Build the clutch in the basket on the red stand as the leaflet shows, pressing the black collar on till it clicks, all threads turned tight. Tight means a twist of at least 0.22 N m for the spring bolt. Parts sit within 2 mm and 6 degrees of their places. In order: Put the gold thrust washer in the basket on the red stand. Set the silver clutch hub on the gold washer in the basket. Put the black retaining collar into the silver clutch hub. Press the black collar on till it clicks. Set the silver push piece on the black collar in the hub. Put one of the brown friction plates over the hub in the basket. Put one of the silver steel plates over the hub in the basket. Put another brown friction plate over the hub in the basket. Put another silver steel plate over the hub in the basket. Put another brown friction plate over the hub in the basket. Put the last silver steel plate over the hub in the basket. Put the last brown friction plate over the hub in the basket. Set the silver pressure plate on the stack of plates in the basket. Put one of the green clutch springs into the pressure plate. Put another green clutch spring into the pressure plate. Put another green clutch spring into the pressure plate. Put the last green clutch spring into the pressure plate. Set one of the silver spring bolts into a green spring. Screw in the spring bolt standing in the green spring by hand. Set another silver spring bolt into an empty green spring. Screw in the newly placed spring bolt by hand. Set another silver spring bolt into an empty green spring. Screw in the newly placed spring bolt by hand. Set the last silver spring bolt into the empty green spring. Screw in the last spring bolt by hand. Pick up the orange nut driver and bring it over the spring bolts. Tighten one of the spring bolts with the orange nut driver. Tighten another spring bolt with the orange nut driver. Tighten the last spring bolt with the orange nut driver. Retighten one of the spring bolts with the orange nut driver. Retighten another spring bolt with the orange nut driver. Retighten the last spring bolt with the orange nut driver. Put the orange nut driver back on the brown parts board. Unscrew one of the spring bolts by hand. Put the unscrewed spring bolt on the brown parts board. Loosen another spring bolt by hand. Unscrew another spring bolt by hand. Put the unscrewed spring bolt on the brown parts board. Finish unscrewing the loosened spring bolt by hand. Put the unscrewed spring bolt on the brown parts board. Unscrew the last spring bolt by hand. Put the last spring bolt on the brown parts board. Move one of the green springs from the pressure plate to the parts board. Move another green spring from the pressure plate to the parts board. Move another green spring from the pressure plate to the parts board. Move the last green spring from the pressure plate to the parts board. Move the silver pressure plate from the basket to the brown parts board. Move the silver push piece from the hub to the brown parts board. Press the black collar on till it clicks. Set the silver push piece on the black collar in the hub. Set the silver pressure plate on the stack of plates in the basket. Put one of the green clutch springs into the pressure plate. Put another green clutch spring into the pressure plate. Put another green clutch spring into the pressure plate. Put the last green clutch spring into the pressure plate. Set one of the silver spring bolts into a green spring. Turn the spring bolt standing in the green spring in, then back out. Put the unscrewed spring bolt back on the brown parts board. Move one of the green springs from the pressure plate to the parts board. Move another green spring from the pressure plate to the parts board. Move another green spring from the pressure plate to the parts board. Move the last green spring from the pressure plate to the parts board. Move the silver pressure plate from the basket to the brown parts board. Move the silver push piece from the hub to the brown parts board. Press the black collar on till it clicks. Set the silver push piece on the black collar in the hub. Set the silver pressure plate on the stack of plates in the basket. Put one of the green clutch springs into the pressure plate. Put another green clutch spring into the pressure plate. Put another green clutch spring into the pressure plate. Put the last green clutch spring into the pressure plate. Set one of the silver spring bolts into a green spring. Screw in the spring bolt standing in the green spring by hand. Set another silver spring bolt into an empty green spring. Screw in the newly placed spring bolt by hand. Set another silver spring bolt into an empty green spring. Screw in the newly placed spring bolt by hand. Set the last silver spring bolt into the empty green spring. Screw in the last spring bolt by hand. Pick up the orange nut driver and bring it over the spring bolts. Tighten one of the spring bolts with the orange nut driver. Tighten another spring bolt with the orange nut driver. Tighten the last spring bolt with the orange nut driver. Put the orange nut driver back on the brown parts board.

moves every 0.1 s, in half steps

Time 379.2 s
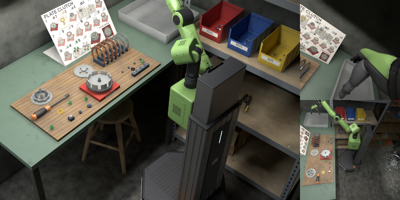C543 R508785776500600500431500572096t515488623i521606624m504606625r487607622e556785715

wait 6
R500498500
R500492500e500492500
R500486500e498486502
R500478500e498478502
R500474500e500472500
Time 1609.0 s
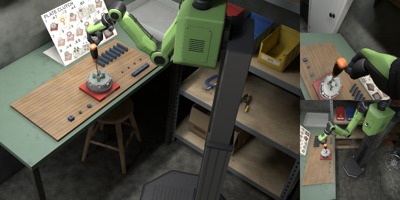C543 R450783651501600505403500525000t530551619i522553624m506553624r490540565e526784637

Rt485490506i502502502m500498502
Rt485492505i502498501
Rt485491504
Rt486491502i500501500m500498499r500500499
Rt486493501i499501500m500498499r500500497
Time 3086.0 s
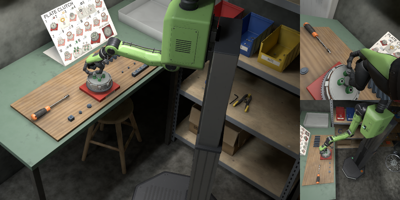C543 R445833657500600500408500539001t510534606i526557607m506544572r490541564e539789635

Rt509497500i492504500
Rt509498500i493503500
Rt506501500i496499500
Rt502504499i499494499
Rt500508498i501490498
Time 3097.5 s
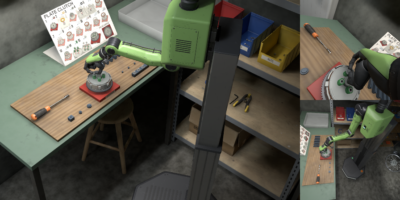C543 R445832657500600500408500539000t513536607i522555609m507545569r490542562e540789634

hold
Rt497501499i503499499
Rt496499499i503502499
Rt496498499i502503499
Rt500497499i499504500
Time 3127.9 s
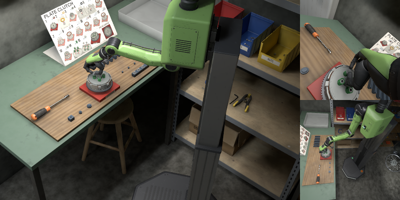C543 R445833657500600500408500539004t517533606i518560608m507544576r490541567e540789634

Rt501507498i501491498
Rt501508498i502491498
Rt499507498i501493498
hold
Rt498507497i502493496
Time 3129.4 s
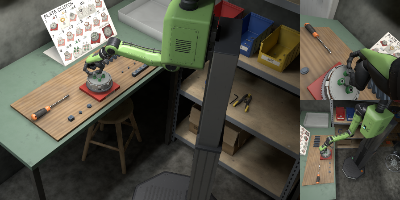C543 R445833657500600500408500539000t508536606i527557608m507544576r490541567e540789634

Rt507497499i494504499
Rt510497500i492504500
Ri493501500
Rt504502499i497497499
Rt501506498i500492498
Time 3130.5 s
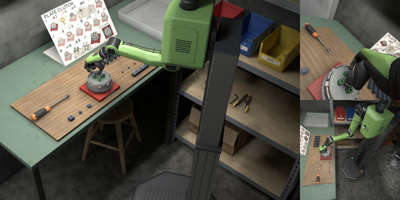C543 R445832657500600500408500539000t517535606i519556608m507544576r490541567e540789634

Rt498508497
Rt498509497i503492497
Ri501491497
Ri500491496
Rt498501499i502499499
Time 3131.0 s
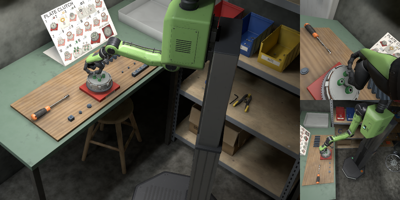C543 R445832657500600500408500539000t511537607i525554608m507544576r490541567e540789634

Rt496498499i503502499
Ri503504500
Rt499497500i500504500
Rt505497500i496505500
Rt509497500i492504500
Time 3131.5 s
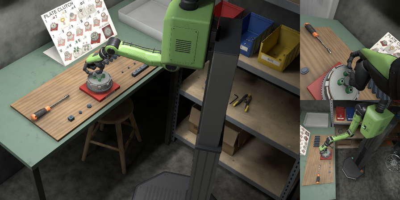C543 R445833657500600500408500539001t510534606i526558608m507544576r490541567e540789634

Rt509498500i492503500
Rt505501500i495499500
Rt502504499i499494499
Rt501507498i501490498
Rt499507498i501491497
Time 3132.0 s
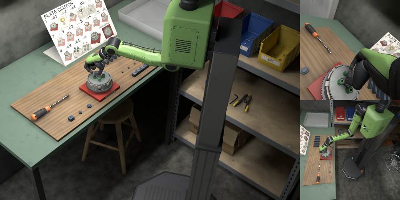C543 R445832657500600500408500539001t518535606i519556607m507544576r490541567e540789634

Ri501493497
Rt499507497
Rt498507497i502493497
Rt498508496
Ri503492496
Rt498509496
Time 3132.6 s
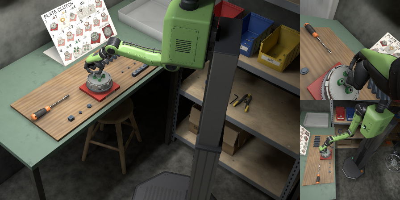C543 R445832657500600500408500539000t515535606i521556608m507544576r490541567e540789634

Rt498509497i501491496
hold
Rt497502499i502498499
Rt496499499i503501499
Rt495498499i503503499
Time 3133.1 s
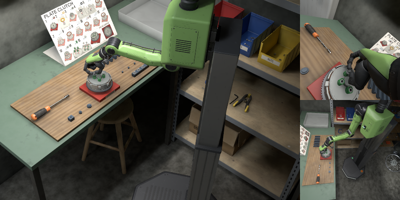C543 R445832657500600500408500539000t510537606i526554608m507544576r490541567e540789634

Rt498497500i502504500
Rt503497500i498504500
Rt508497500i493504500
Rt509498500i491503500
Rt507499500i494501500
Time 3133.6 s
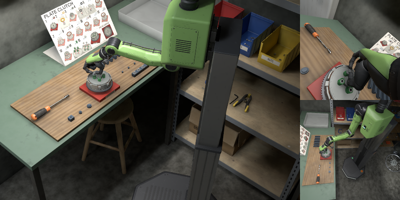C543 R445833657500600500408500539004t515533606i521560607m507544576r490541567e540789634

Rt504503499i498496499
Rt501506498i500492498
Rt500508498i501490498
Rt499507498
Ri501493497
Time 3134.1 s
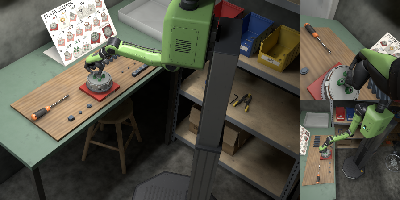C543 R445832657500600500408500539000t518535606i519556608m507544576r490541567e540789634

Rt498507496i502493496
Rt498508496
Rt498508496i503492496
Rt498509497
Rt498509497
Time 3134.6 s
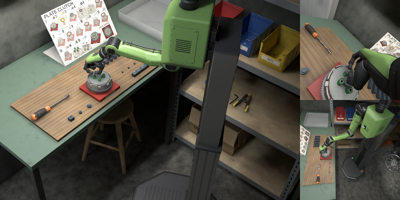C543 R445832657500600500408500539000t515536607i523555608m507544576r490541567e540789634

Rt498509497i499492496
Rt499509496
Rt496501499i503499499
Rt495498499i504502499
hold
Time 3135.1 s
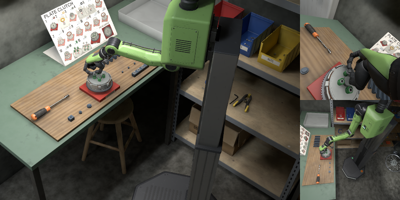C543 R445833657500600500408500539000t508536606i527555607m507544576r490541567e540789634

Rt501497500i500504500
Rt506497500i495504501
Rt510497500i492504501
Rt509498500i493502500
Rt505501499i496498499
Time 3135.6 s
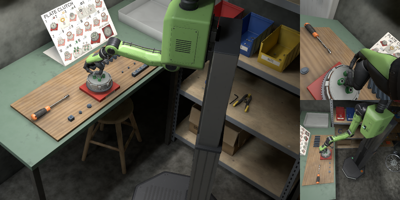C543 R445833657500600500408500539004t518533606i519560608m507544576r490541567e540789634

Rt502505499i499493498
Rt500508498i501491497
Rt499507498i502492497
Ri501493497
Rt498507497
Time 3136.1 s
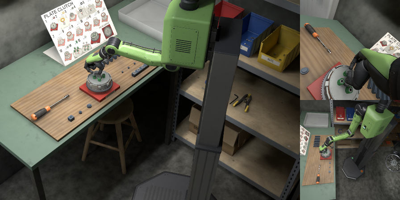C543 R445832657500600500408500539000t518535606i519556608m507544576r490541567e540789634

Rt498507497i502492497
Rt498508497
Rt498508497
Rt498509497i500492496
Ri500492496
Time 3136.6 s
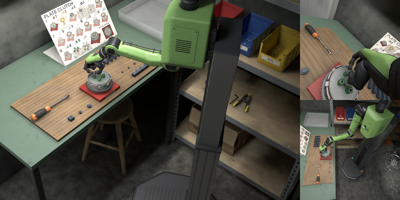C543 R445832656500600500408500539000t513536606i522555608m507544576r490541567e539789634

Rt500509497
Rt497501499i503498499
Rt495499499i503501499
Rt495498499i503503500
Rt499497500i501504500
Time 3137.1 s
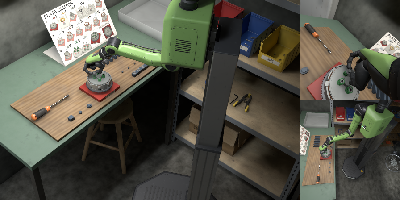C543 R445833657500600500408500539000t507536606i527556608m507544576r490541567e540789634

Rt504497500i497505500
Rt509497500i493504500
Rt510498500i492503500
Rt507500500i495499500
Rt503503499i498495499
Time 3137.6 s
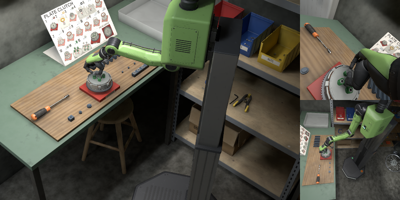C543 R445833657500600500408500539003t518533606i519560608m507544576r490541567e540789634

Rt501507498i501491498
Rt500508497i501491497
Rt498507498
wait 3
Ri502493496
Rt499507496
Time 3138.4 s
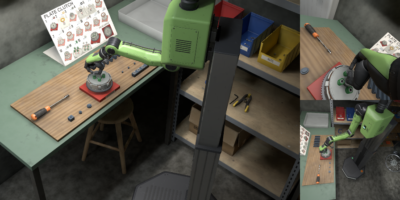C543 R445832657500600500408500539000t517535606i519556608m507544576r490541567e540789634

Ri502492496
hold
Rt499507497
Rt498499500i502501500
Rt498498499i503504499
hold
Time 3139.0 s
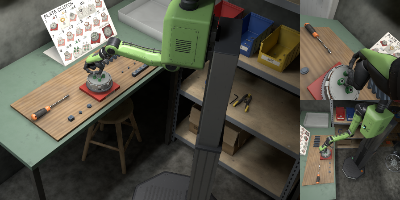C543 R445833657500600500408500539001t514534606i522558607m507544576r490541567e540789634

Rt500498500i499504500
Rt503498500i497502500
Rt504499500i495501500
Rt504500500i497499500
Rt502502500i499496500
